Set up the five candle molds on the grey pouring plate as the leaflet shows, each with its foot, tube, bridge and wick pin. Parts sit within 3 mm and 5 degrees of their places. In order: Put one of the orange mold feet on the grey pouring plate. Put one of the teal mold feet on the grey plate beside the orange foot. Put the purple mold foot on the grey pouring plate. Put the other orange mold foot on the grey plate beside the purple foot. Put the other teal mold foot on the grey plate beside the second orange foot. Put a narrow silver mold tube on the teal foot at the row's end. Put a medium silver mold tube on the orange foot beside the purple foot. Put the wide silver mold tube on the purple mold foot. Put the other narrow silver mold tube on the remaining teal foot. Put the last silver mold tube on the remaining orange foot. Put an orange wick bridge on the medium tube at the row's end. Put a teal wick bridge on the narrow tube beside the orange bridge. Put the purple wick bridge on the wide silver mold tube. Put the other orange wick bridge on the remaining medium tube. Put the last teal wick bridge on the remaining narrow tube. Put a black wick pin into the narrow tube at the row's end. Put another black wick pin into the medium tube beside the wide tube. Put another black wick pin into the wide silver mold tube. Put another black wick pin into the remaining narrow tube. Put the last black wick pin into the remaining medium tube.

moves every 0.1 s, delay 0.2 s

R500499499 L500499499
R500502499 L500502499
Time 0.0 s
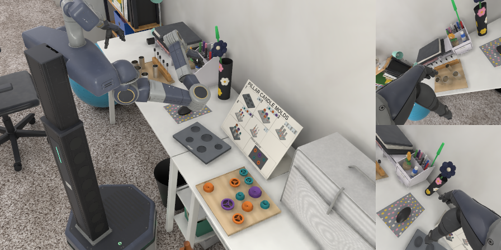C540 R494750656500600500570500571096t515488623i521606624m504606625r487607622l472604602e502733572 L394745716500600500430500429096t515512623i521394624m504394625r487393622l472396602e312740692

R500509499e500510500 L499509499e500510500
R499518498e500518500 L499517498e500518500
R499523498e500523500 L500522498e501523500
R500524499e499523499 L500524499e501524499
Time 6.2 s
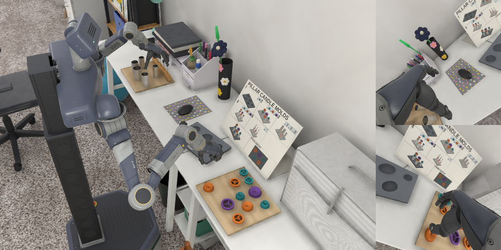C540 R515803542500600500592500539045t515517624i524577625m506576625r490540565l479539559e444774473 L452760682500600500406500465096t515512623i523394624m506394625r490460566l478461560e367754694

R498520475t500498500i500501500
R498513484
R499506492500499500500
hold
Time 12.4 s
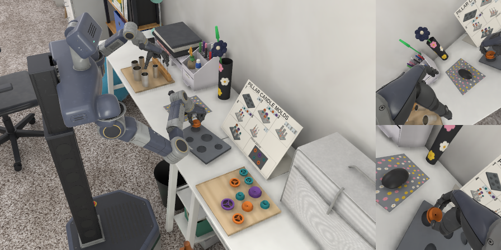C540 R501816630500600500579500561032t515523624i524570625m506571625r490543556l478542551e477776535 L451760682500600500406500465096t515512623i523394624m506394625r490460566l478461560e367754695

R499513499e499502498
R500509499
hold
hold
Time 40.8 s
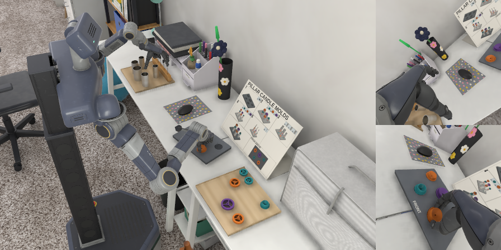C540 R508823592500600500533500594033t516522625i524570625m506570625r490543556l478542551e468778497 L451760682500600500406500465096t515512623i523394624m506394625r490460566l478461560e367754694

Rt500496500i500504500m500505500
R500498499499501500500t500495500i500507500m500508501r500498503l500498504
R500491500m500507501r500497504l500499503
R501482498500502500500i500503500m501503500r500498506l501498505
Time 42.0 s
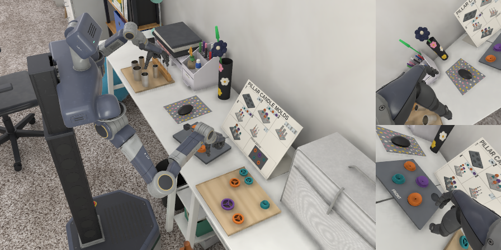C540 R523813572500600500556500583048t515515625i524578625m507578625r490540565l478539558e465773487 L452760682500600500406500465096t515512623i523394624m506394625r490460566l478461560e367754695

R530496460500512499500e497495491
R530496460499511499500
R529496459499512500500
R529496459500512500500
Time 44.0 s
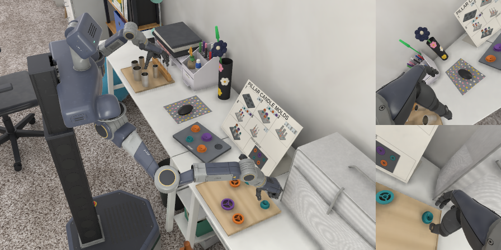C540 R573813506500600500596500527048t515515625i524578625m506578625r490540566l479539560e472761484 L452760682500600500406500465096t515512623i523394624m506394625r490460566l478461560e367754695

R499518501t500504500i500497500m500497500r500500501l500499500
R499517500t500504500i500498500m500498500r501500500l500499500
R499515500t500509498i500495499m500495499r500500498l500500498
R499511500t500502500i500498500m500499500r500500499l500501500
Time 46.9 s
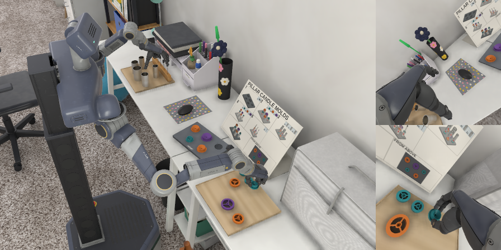C540 R562815529500600500591500541024t515526624i523565625m506566625r490541558l478541552e468766484 L452760682500600500406500465096t515512623i523394624m506394625r490460566l478461560e367754695

R477494545500494500500t501511497i500494498m500495498r500501499
R477495545500494501500t501511498i500495499r500501499e507501510
R477495545501494501500r500502499e509499512
R478494545501494500500e510500514
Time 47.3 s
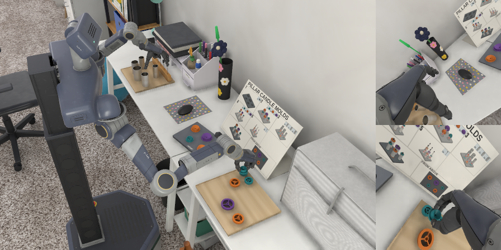C540 R551812552501600500587500550024t515526624i524565625m506566625r490542556l478542551e469769488 L452760682500600500406500465096t515512623i523394624m506394625r490460566l478461560e367754695

R478494545500494500500e511500516
R478494545500494500500e512500519
R477494546501494500500e512499521
R477495545501494500500e512499522
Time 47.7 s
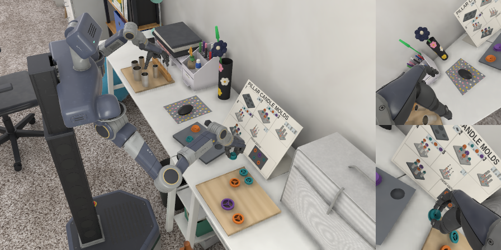C540 R541810572500600500582500558024t515526624i524565625m507566625r490543556l478542551e474769495 L452760682500600500406500465096t515512623i523394624m506394625r490460566l478461560e367754694

R479498542500494500500e512499523
R482501536500495500500e510499522
R488507523500496500500
R494512510501497500500
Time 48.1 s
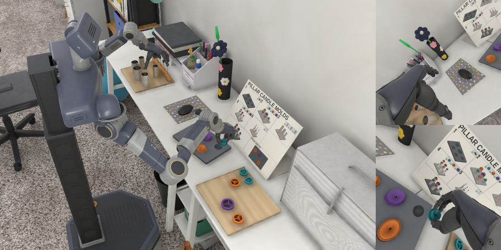C540 R533809590500600501577500564024t515526624i524565625m507566625r490543556l478542551e478768502 L451760682500600500406500465096t515512623i523394624m506394625r490460566l478461560e367754694

R498509502501498500500
hold
hold
hold
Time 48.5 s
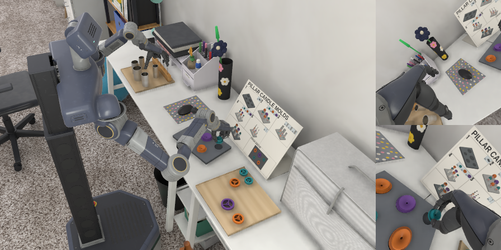C540 R530813596500600501573500568024t515526624i524565625m507566625r490543556l478542551e479770506 L452760682500600500406500465096t515512623i523394624m506394625r490460566l478461560e367754694

R499508499
R498517499
R498519498499501500500
R499517499
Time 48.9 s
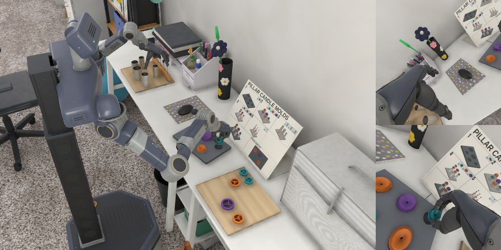C540 R529817596500600501573500568024t515526624i524565625m507566625r490543556l478542551e477772507 L451760682500600500406500465096t515512623i523394624m506394625r490460566l478461560e367754694

R499514499
R500509499
R499504499
hold
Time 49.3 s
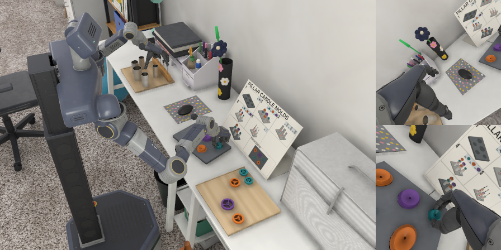C540 R529823596500600500574500567024t515526624i524565625m507566625r490543556l478542551e476774507 L452760682500600500406500465096t515512623i523394624m506394625r490460566l478461560e367754694

hold
Rt501508498i499496499m499496499 L498504508500497500500t500496501i500507501m500504500
R500500500500499499500t500503500i500499500m500499500 L497509518500493500500t500488501i500515501m500512500
Rt500499500i500501500m500501500 L495514529500489500500i501514501m500512500
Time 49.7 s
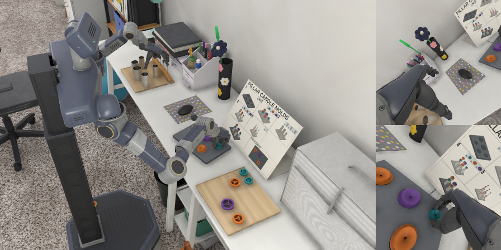C540 R529823596500600500574500567024t515526624i524565625m506566625r490543556l478542551e475774507 L451761683500600500407500464096t515511623i523396625m506395625r490460566l478461560e367755694

R499499499500499500500t500498500i500502500m501502500 L494517539500485500500t500487500i501511500m500512500
Rt500497500i500503500m500503500 L494520544500483500500t500488500i500511500m500512500e489510493
R500498499t500496500i500504500m500504500 L494522545501483500500t500487500i500511500m500512500e490508493
R500491499t500489500i500512500m500512500r500498504l501498503 L493522545501483500500t500488500i500505500m500512500e494508494
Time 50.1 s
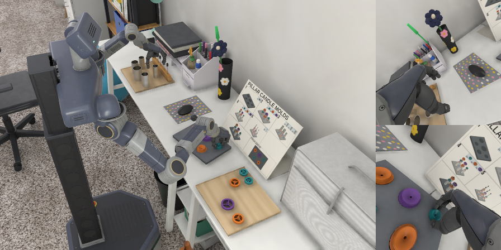C540 R529823596500600500573500568029t515524625i524567625m507568625r490543556l478542551e476774507 L449768700500600499417499445068t515495624i524414626m506411625r490460566l478461560e362760691

R499482497t500488500i500514500m500513500l501497504e506491496 L493521545501482500500t500496500i500505500m500505500e498508495
R497476488500499500500r500498507l500499503 L494521545501482500500t500497500m500505500e501507497
R495474476r500500504l501498503 L494521546501482500500t499500500i500501500m500501500e504505499
R493477464r500500504l501498503 L494521545501483500500t500492499i500504499m500505499r500500498l501500499e506504500
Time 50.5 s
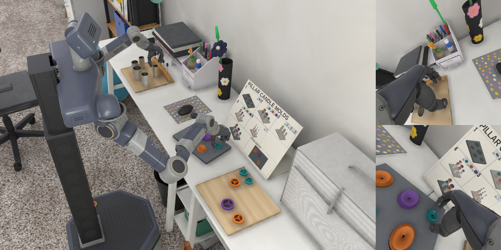C540 R529816594501600500573500569054t515512625i524581626m507581625r490541560l478540554e477771504 L447779720500600499435499424049t515486624i524422626m506421625r490460566l478461560e360763689

R491481456l501498503 L494521545501483499500t500499500i500502500m500501500r500500499l501500500e509503501
R490484454500499500500i499500500r500500502l500500502 L494521545501482499500t501493499i500504499m500504499r500500499l500500499e511501503
R490485454r500500502 L494521545501482500500t500502500i500499500m500499500r500500501l500500501e514499505
R491485453500499501500l500501501 L495519543501483500500e517497506
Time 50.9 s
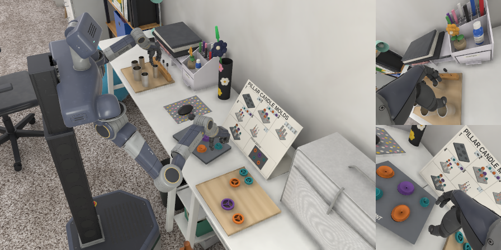C540 R525808576501600500572499569057t515510625i524582625m507582625r490541564l479538558e469771490 L444789741500600499457499410042t515482624i524425625m506424625r490460565l479461559e364764689

R491484453500499501500r500499501l500500501 L495517539501485500500e517496506
R490484453l500500501 L496512530501489500500
R490484454 L498507519501493499500
R491484454500499500500 L499502509501496499500
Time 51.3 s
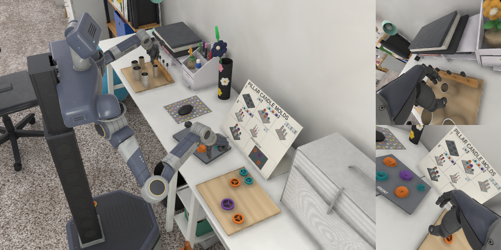C540 R521801556501600500571499570057t515510625i523583625m507582625r490540566l479539559e457769477 L441797758499600499478499403044t515483624i524424625m506424625r490460566l479461560e370763691

R491484454 L500500502
R491485456e476491483
R492487461500499501500e479490485
R494490471
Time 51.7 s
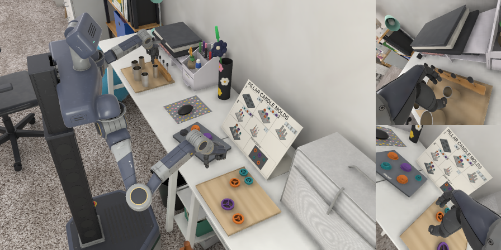C540 R517794536501600501571499571057t515510625i523582625m507582625r490540566l479539559e444767468 L441798761500600500481500402045t515483624i524424625m506424625r490460566l479461560e372763692

R496494481
R498497491
R500499497
hold
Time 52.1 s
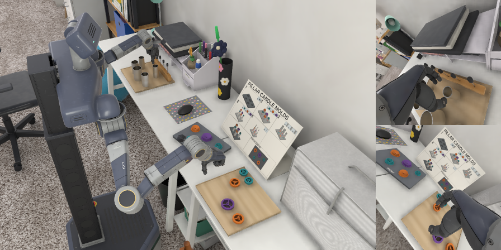C540 R516791527500600501570499571057t515510625i523582625m507582625r490540566l479539559e439766465 L441798761500600500481500402045t515483624i524424625m506424625r490460566l479461560e372763692

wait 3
L499499499
L499498499
hold
hold
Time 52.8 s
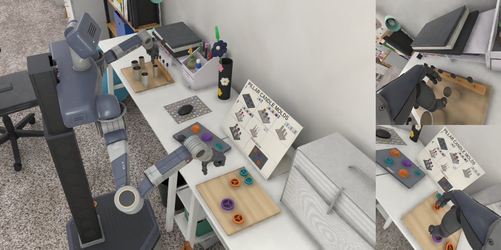C540 R516791527500600500570500571057t515510625i523582625m507582625r490540566l479539559e439765465 L441798761500600500481500402045t515483624i524424625m506424625r490460566l479461560e372763692

hold
L499509499
L499519499
L500522499
L500520499
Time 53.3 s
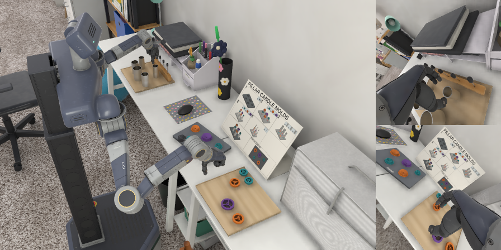C540 R516791527500600501570499571057t515510625i523582625m507582625r490540566l479539559e439765465 L441801760500600500481500402045t515483624i524424625m506424625r490460566l479461560e372765691

L500518500
L499515499
L499508499
hold
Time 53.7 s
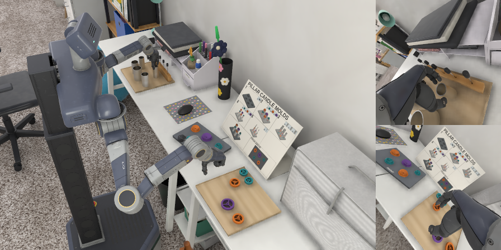C540 R516791527500600500570500571057t515510625i523582625m507582625r490540566l479539559e439765465 L442809760500600500481500402045t515483624i524424625m506424625r490460566l479461560e372768689

hold
hold
Lt500495500i500504500m500504500
L500499500
L500499500500501500500i500504500m500504500
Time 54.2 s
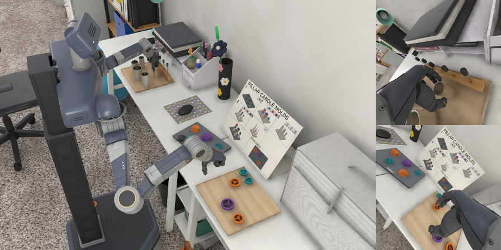C540 R516791527500600501570499571057t515510625i523582625m507582625r490540566l479539559e439765465 L441811760500600500481500402043t515482624i524425625m506424625r490460566l479461560e372769688

Lt500497500i500504500m501504500
Lt500497500i500504500m501504500
Li500504500m500504500
L499500499500501500500t500501500i500504500m500504500
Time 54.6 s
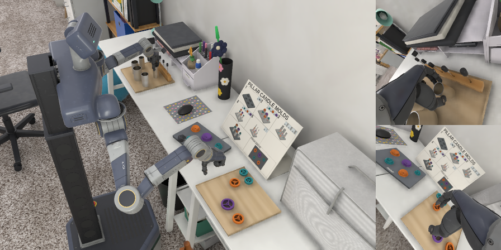C540 R516791527500600501570500571057t515510625i523582625m507582625r490540566l479539559e439765465 L442811761500600500480500402033t515478624i524430625m507430625r490460566l479461560e372768689

Li500499500m500499500
Lt500493499i500502499m500501499r500500499l500500499
L500498499500501500500t501485498i499504499m500504499r500500497l500500497e498496502
L500489499500502500500t501482496i499508498m499508498l501500497
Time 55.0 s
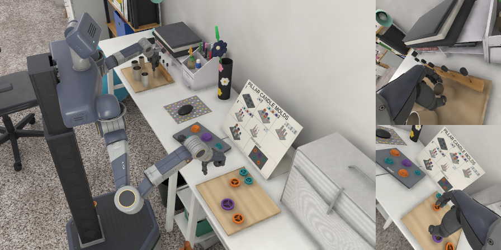C540 R516791527500600501570499571057t515510625i523582625m507582625r490540566l479539559e439765465 L442811760500600500479500402032t515478624i524431625m507431625r490460566l479461560e372769688

L499478500500503500500t501485496r500500497
L499464499500506500500t501485496i499511498m500510497r500500497l501499497
L501456494500510500500
L509461481500512500500i499510498m500509497r500500497l500500498e494487506
